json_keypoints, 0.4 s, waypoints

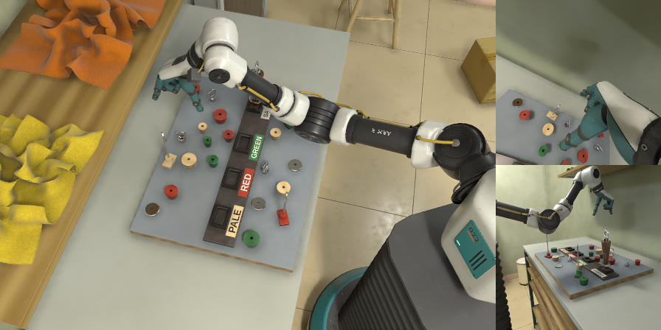R 550 -555 272, 9 14 -99, 83 -56 0, 71, tips 15 -12 123, 15 104 124, 6 44 74, -10 40 67, -21 39 60. Base. Camera 588 179 1162, -15 -49 -86, -96 28 0
{"arm": {"points": [539.0, -571.2, 390.2, 512.5, -529.2, 271.9, 587.8, -580.1, 271.8], "thumb": [15.2, -12.3, 123.0], "index": [15.2, 103.7, 124.4], "middle": [6.0, 43.6, 74.4], "ring": [-9.7, 39.9, 66.6], "little": [-21.1, 38.8, 60.1]}, "base": [0.0, 0.0, 0.000]}

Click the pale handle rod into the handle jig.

{"arm": {"points": [534.5, -573.1, 371.6, 520.6, -531.8, 253.7, 578.2, -578.8, 253.9], "thumb": [15.2, -0.3, 124.0], "index": [15.2, 91.7, 125.4], "middle": [6.1, 43.5, 74.3], "ring": [-9.8, 39.9, 66.4], "little": [-20.9, 38.8, 60.0]}, "base": [-0.1, -0.1, 0.000]}
